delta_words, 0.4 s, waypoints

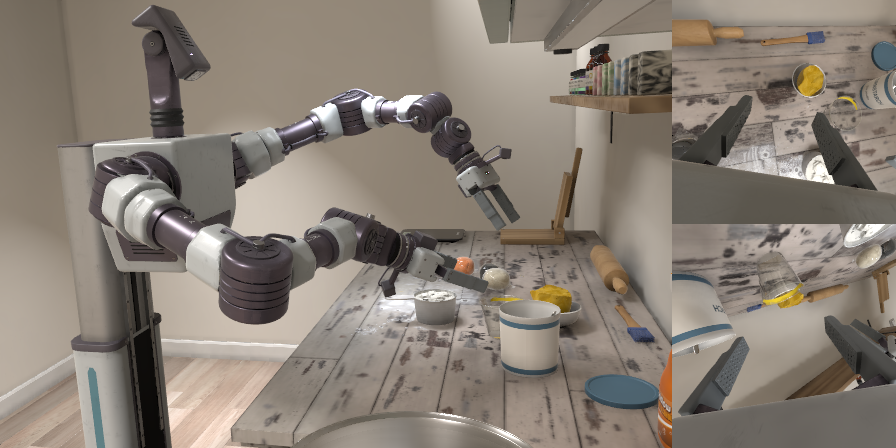R 226 326 1191, 84 41 35, -32 -16 94, 104. L 364 273 1411, 48 82 -32, -56 0 -83, 80. Camera 470, -1 18 98, 100 5 0

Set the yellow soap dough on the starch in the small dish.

R left 7 up 23 near 7 tipaway 0 L right 0
